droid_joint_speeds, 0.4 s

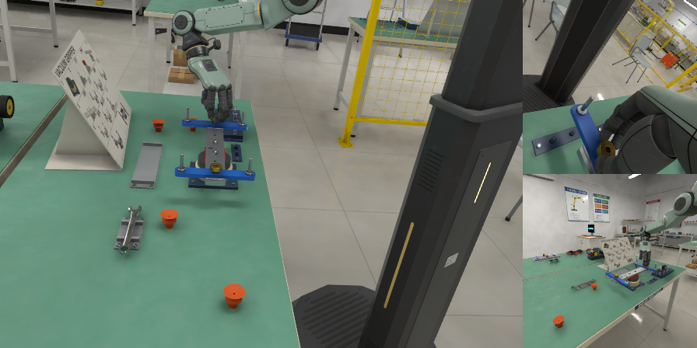R joints -38 45 28 21 -107 -148, 446 357 921, -5 0 -100, -99 -10 5, 19, tips 20 37 148, 31 75 150, 8 76 150, -13 48 76. Torso joints 823. Base. Camera -626 1004 1432, 69 -54 -48, -56 -82 11

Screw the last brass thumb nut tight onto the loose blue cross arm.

[0.17, -0.37, 0.71, 0.41, 0.02, 0.86, 0.96, 0.000, 0.003, -0.002, -0.001, -0.002, -0.001, -0.001, -0.005, -0.001, 0.000, 0.003, -0.011, 0.000, 0.000, 0.000, 0.000]
